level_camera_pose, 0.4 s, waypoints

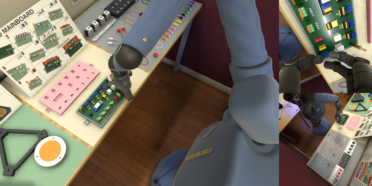R -54 847 532, 1 98 20, -53 -16 83, 6, tips 0 -17 158, 15 18 161, -15 6 158. Base. Camera 1618, 2 85 52, 100 -3 0
R486712383501598520447484583006t500500500i500500500m500500500 B500500500

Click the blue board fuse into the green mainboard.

R487712383501598520447484583000t500504498i500493497
